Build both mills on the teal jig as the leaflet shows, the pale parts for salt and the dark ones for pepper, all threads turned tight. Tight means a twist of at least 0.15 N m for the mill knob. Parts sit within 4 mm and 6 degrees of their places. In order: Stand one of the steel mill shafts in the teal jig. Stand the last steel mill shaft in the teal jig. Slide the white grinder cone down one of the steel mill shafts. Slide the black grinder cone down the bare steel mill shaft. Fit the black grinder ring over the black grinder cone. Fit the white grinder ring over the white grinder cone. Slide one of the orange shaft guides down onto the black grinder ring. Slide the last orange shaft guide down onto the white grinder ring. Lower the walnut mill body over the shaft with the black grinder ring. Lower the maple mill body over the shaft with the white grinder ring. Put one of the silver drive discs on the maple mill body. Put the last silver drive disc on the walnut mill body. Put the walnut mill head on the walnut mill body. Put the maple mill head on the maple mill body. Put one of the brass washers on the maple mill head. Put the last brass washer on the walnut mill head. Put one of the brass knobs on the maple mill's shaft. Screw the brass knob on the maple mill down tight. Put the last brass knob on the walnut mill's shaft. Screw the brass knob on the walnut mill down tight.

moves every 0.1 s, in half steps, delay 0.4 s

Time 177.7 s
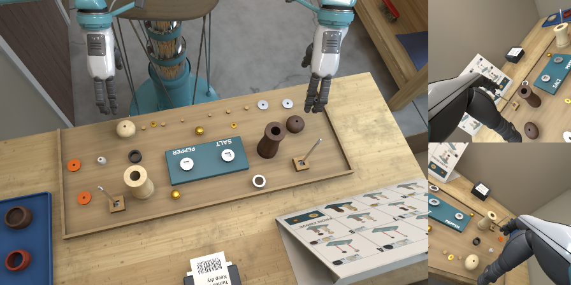C566 R452650351500600500498500400096t515488623i521606624m504606625e378604375 L558644351500600500502500600096t515512623i521394624m504394625e590621436

hold
B503504506
B509515519
B516528536
B522539551
B526545558
B525544557
B521537549
B516527535
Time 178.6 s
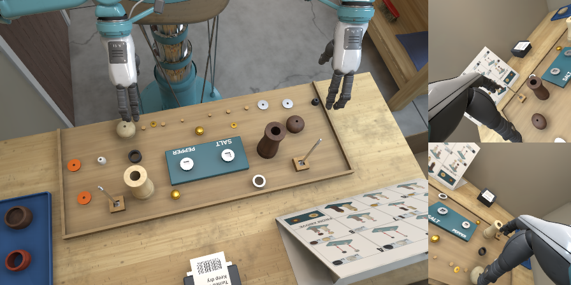C566 R472650343500600500508500400096t515488623i521606624m504606625e397604361 L578644354500600500491500600096t515512623i521394624m504394625e602621442

B508513518
hold
hold
hold
hold
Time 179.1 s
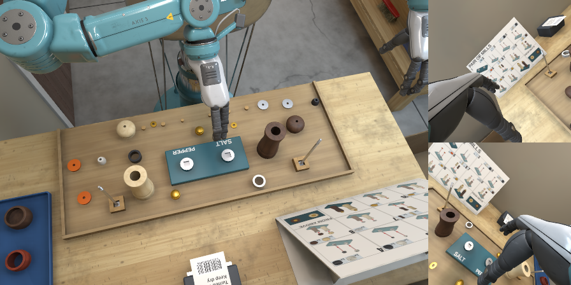C566 R509650336499600500524500403096t515488623i521606624m504606625e431604341 L611645363499600500476500597096t515512623i521394624m504394625e620621454

hold
hold
hold
hold
hold
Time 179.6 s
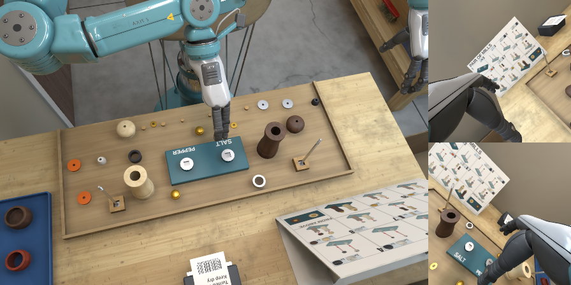C566 R507650336500600500524500403096t515488623i521606624m504606625e430604341 L610644363500600500476500597096t515512623i521394624m504394625e619621454

R500502500e500512502 L500502500
R500514500e500552510 L500514500e502510500
R500530500e502594519 L500530500e504522501
R500546500e504618526 L500546498e504536501
R500554498e508620529 L500552498e501542502
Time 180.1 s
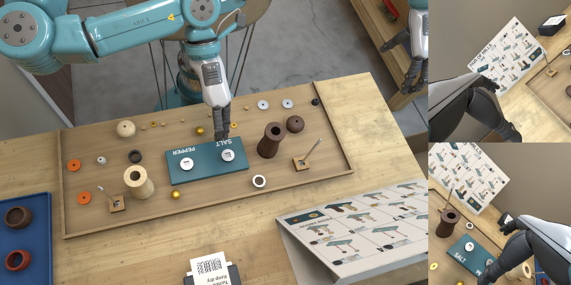C566 R507651336500600500524500403096t515488623i521606624m504606625e430605341 L610644363500600500476500597096t515512623i521394624m504394625e619622454

R500554500500500500500e509614531 L500554500e500544502
R500546500e513604530 L500546502e500542502
R500536500e518596529 L500536502e502540499
R500522500e525584526 L500520500e505530495
R500508502e519554523
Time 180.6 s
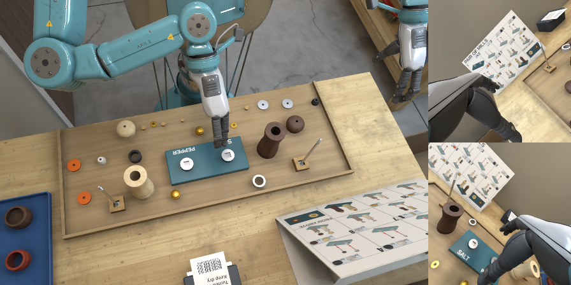C566 R507662336500600501524501403096t515488623i521606624m504606625e431634348 L610656363500600500476500597096t515512623i521394624m504394625e619631454

Re509520514
hold
hold
hold
Rm500499500
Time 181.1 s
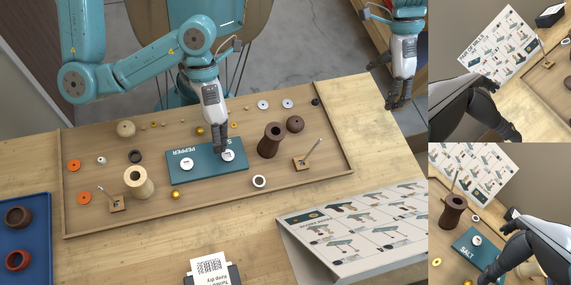C566 R507667336500600501524501403096t515488623i521606624m504606625e436651354 L610661363500600500476500597096t515512623i521394624m504394625e620637454

R500500500i498500500m500488501
Ri496500500m500457488
Ri495500500m501442464
Rm502456455
Ri498500500m502480465
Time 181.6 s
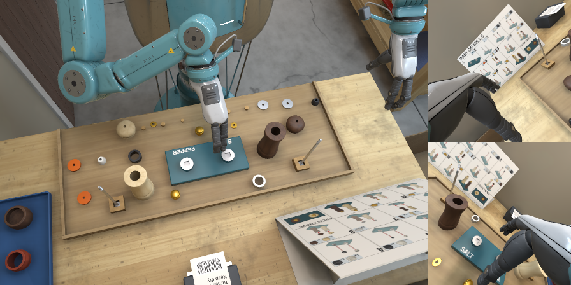C566 R507667336500600500524500403096t515488623i521606624m504603626e435651354 L610661363500600500476500597096t515512623i521394624m504394625e620637454

hold
Rm500498493
Rm500499495
Rm500500497
Li498500500m500512501
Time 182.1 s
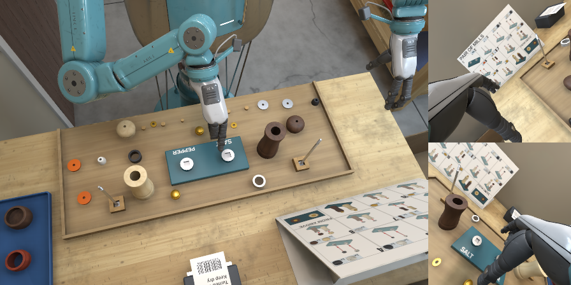C566 R507667336500600500524500403072t515488623i516605624m506544579e435651354 L610661363500600500476500597096t515512623i521394624m504394625e620637454

Li496500500m500543488
Li495500500m501558464
Lm502544455
Li498500500m502520465
Lm501505485
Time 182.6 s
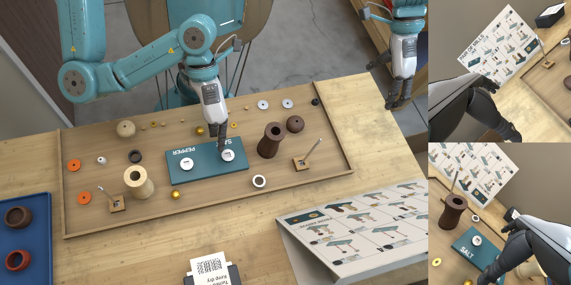C566 R507667336500600500524500403072t515488623i516605624m506544575e435651354 L610661363500600500476500597094t515512623i519394624m504411625e620637454

Lm500502493
Lm500501495
R493488496500500498500t500505501i500496501 L490504489499502504500t500495501i500505501
R479466487501500496500t500510501i500490501 L470510464497508512500t500490501i500511501
R459448474502498492500t500512501i500489501 L451516439496514518500t500488501i500511501
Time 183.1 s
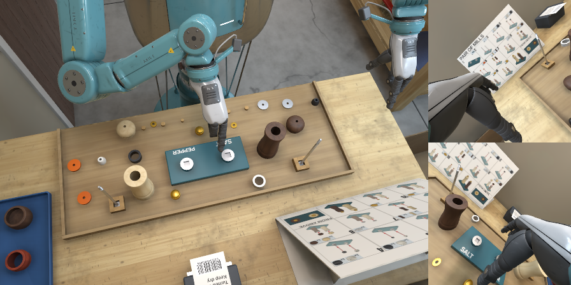C566 R507667336500600500524500403072t515488623i516605624m506544575e435651354 L610661363500600500476500597072t515512623i516395624m506456578e620637454

R439444461503498488500t500513500i500487500 L440520422496518524500t500487500i500512500
R425446453503498488500t500512500i500487500e409458486 L434524416496518526500t500488500i500513500
R417452449503498488500t500513500i500487500e397452494 L432526416495518528500t500487500i500513500
R416458447503498488500t500514500i500487500e399460511 L430526413495518528500t500486500i500513500
R416466447503496488500t500512500i500488500e406470525 L432528414498518526500t500488500i500512500
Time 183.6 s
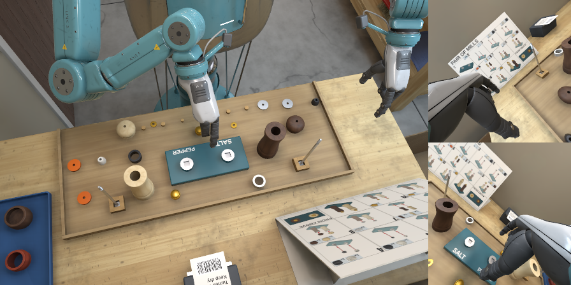C566 R499658331506600502525500403053t515501624i516593625m506544575e428648353 L600664352488599499485499599052t515499624i516408625m506457574e620640444

R412472446503496488500t500510500i500488500 L437530421498518524500t500490500i500512500
R411480444505498487500t500509500i500489500 L447530436499516520500t500491500i500511500
R411488444505498487500t500509500i500496500e430482545 L465522457499510514500t500491500i500504500
R411496444503498488500t500508500i499496500e442488546 L484512480498504508500t500495500i499504500
R410508446503498488500t500503500i499497500 Lt500497500
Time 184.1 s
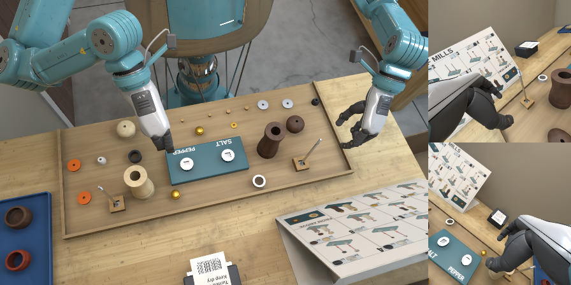C566 R477647318516599505528500404024t515519624i516572625m506544575e402638356 L581672330464593501502499600023t515481624i516428625m506457574e610650421

R412522446503498488500i500498500 Li500503499
R418538448503498488500t500508498i501491498m500500498 Lt500490498i501510498m500500498
R427556454503498488500t500501500i500498500m500500499 Lt500499500i500501500m500499500
R441574463503498488500t500506498i500494498m500500498 Lt501493498i501506499m500500499
R455590473503498488500t500497501i500504501m500500501 Lt500502501i500496501m500500501
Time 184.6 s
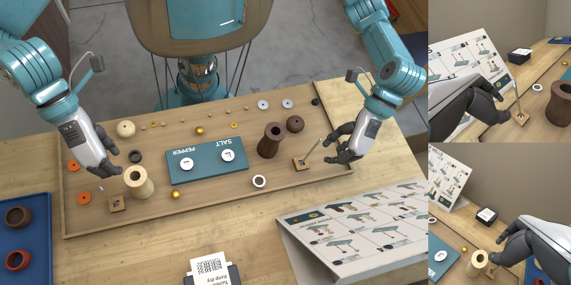C566 R454648303528596509530500405012t515528624i515565625m506544575e386633368 L576674324458591503507500600012t515473625i515435625m506457574e606652416

R471592483504498491500t500498501i500503501 Li499497501
R486580490502498492500
R495556497501500494500
R498526500500500498500 L500500500t500501500
hold
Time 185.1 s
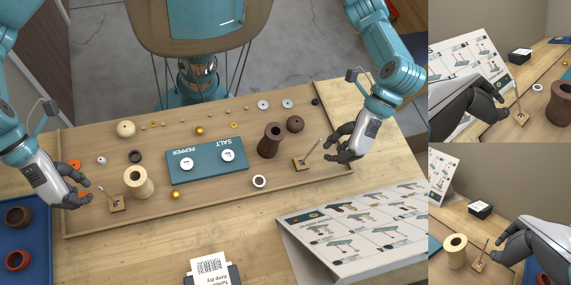C566 R439667294538592513532500405008t515531624i516563625m506544574e384638375 L576674324458591502507500600007t515469624i516438625m506457574e606652416

R502500500
hold
R510506502
R525520508
R535532510
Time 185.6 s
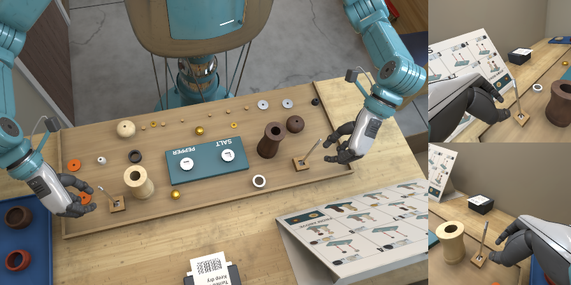C566 R439675294540591513533500406009t515529625i516564626m506544574e385641376 L576674324458591502507500600009t515471625i515436626m506457574e606652416

R531534509
R521532505
R515530506
R511524505
hold
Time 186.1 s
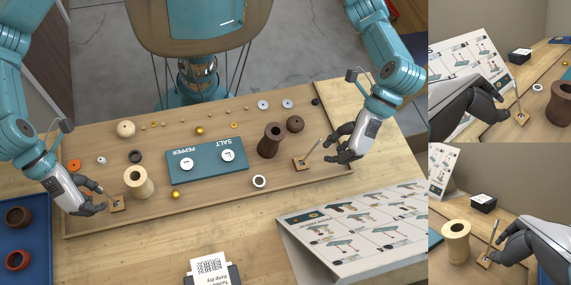C566 R445680295540591514533500406009t515529625i516564626m506544574e388644377 L576675324458591502507500600009t515471625i515436626m506457574e606652416

hold
hold
hold
R500500500502498500500t500504500i500497500
R498502500t500506500i500494500
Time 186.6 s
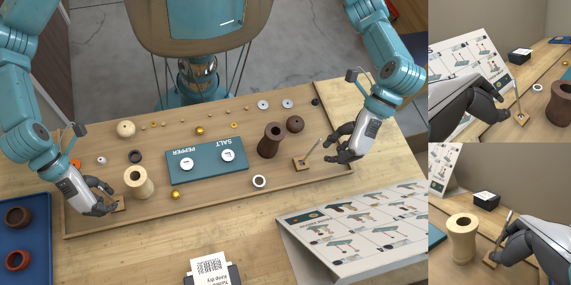C566 R447685296540591513533500405009t515529625i516564626m506544574e389646378 L576674324458591502507500600009t515471625i515436626m506457574e606652416

Rt500506500
Rt500506500i501494500
R500500500500502500500t500505500i501494500
Rt500505500i501494500
hold
Rt500505498i500495498m500500499
Rt501506497i501493497m500500497
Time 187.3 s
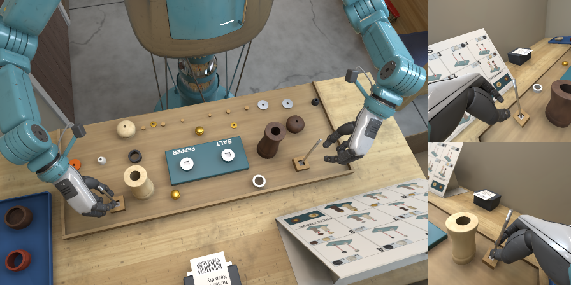C566 R447685296540591515533501406000t515537625i516557626m506544574e389646377 L576674324458591502507500600009t515471625i515436626m506457574e606652416

R500500500i501494497
R500488500m500500497
R500470500m500500497
R500448500
R500428500t500506499m500500497
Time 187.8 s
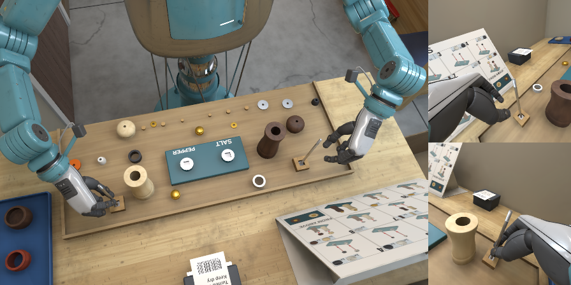C566 R447685296540591514533501406000t515538625i516555626m506544572e389646377 L576675324458591502507500600009t515471625i515436626m506457574e606652416

R500416500
R504408501
R511404507
R521404513
R541416524
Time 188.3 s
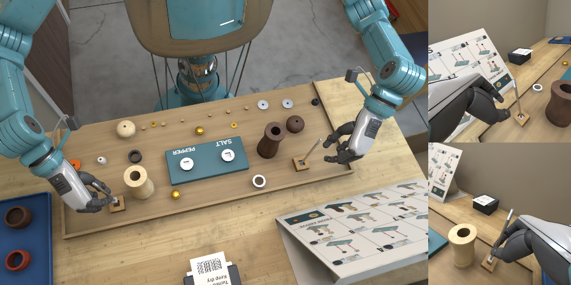C566 R447673296540591514533500405000t515538624i516555625m506544568e386641375 L576674324458591502507500600009t515471625i515436626m506457574e606652416

R561436537
R576468545
R583498551
R584524551
R581542548
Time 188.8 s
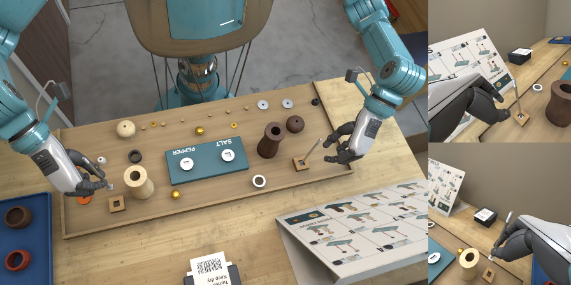C566 R453649300540591514533500405000t515538625i516555625m506544567e387635369 L576674324458591502507500600009t515471625i515436626m506457574e606652416

R576556545
R570564541
R563572540
R554578533
R540572524
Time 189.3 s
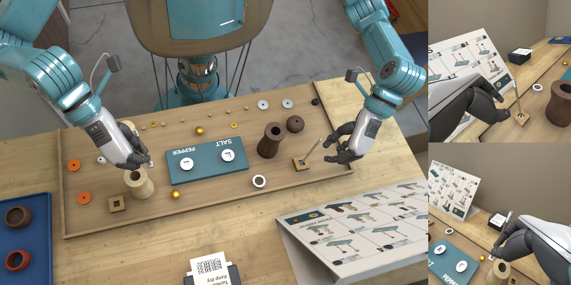C566 R475653313539591514533501405000t515538625i516555625m506544567e395643367 L576675324458591503507500600009t515471625i515436626m506457574e606652416

R523560514
R509536506
hold
hold
hold
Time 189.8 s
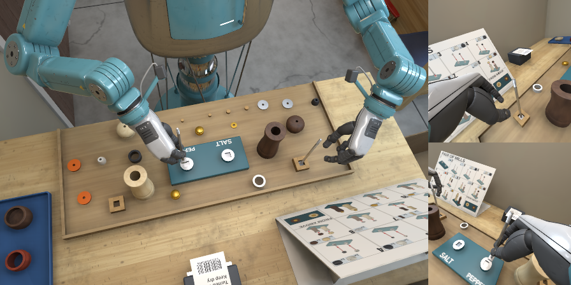C566 R489672321540591514533501405000t515538625i516555625m506544567e402654372 L576674324458591502507500600009t515471625i515436626m506457574e606652416

hold
R498504501500498500500
R497506503500496500500
R497506503
R498506501t502506498i501495499m500500499
hold
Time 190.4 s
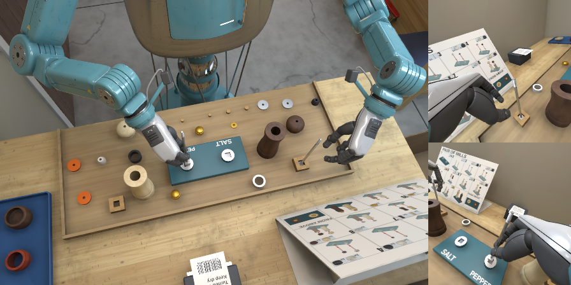C566 R490675322540591514533501406000t515538625i516555625m506544567e402654373 L576675324458591502507500600009t515471625i515436626m506457574e606652416

hold
R500502498
R500504498
R500506498
hold
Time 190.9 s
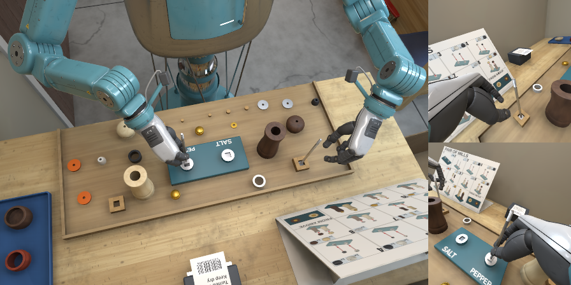C566 R489676322539591515534501406000t516539624i517556626m506544567e401654374 L576675324458591502507500600009t515471625i515436626m506457574e606652416

R500504500
hold
R500502500
hold
hold
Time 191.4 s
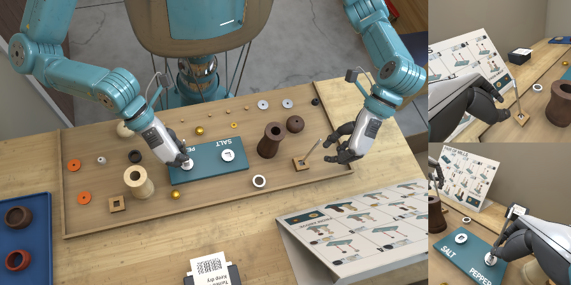C566 R489677322539591515534501406000t516539624i517556626m506544567e401654374 L576674324458591502507500600009t515471625i515436626m506457574e606652416

R499504504 L482514500
R499508506t499505499 L463530499
R498510508 L463536501502500500500
R498510508 L475534502
L482532500
L485528501
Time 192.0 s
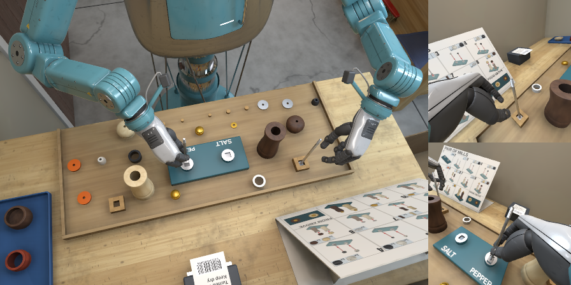C566 R489678323540591515534500406000t516539624i517556626m506544567e401655375 L573677324458591502507500600009t515471625i515436626m506457574e604653416

L492518500
hold
hold
hold
R498500500
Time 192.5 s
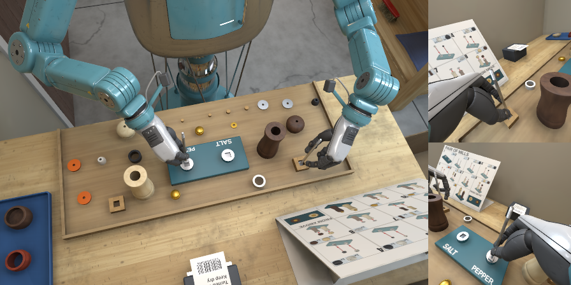C566 R489678323540591515534500406000t516539625i517555626m506544567e401655376 L568685324458591503506499600009t515471625i515436626m506457574e601656417

R500496500500498500500
R500494498500496500500
R501492494500494500500
R502492492500494500500
R504494491500492500500
hold
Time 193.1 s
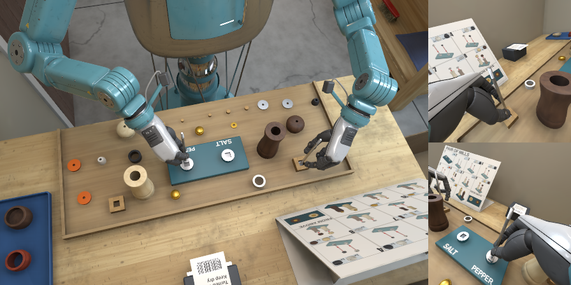C566 R489678323539591515536500407000t515539625i517555626m506544567e400654375 L568685324458591503506499600009t515471625i515436626m506457574e601656417

hold
hold
R499500498500504500500
R499502498500506500500
R500502500500506500500t501505498i500494498
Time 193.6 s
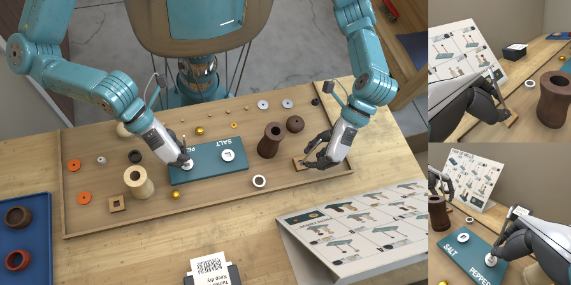C566 R489677322538591518540501408000t515539625i517555626m506544567e401653373 L568685324458591503506499600009t515471625i515436626m506457574e601656417

R500502500
hold
R500502500500502500500
R500502500
R502504499
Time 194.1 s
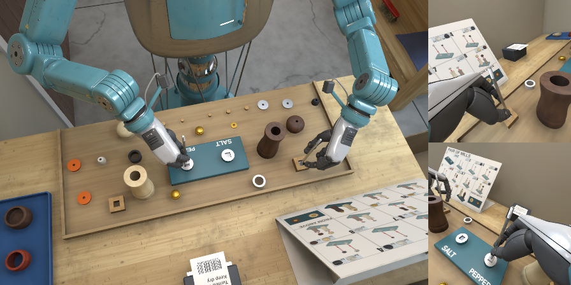C566 R489677322539591516537501407000t515539625i516555626m506544567e401654373 L568685324458591503506499600009t515471625i515436626m506457574e601656417

R502506499
R500504498
R500504500
R500504500
hold
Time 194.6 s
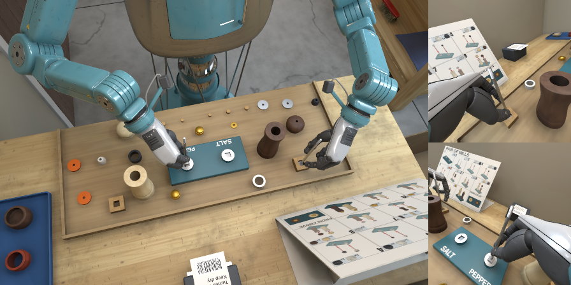C566 R490678321539591516536501407000t515538624i516555626m506544567e402654374 L568685324458591503506499600009t515471625i515436626m506457574e601656417

hold
R500496500
R500490500
R500486498
R503488497
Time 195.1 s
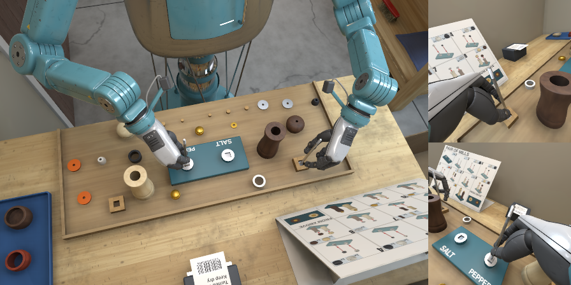C566 R490678321539591516536500407000t515539624i516555626m506544567e402655374 L568685324458591503506500600009t515471625i515436626m506457574e601656417

R503492497
hold
hold
hold
R500504500500496500500
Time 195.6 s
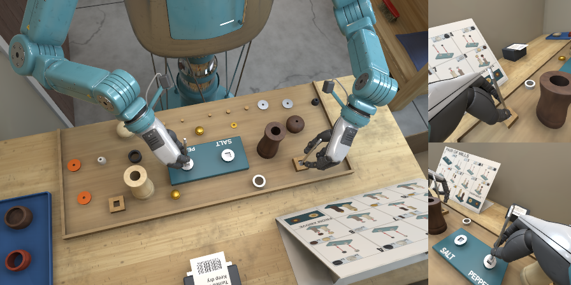C566 R490676321539591516536501407000t515538624i516555626m506544567e402654373 L568685324458591503506499600009t515471625i515436626m506457574e601656417

R500508500500494500500
R500508500
R500506500500498500500
hold
R500502500
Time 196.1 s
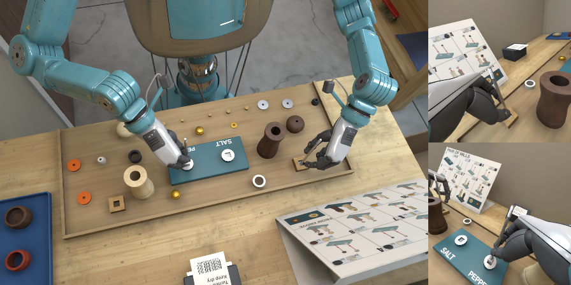C566 R490677321539591517538501407000t515538624i516555626m506544567e402654373 L568685324458591503506499600009t515471625i515436626m506457574e601656417

hold
hold
hold
hold
R500502500
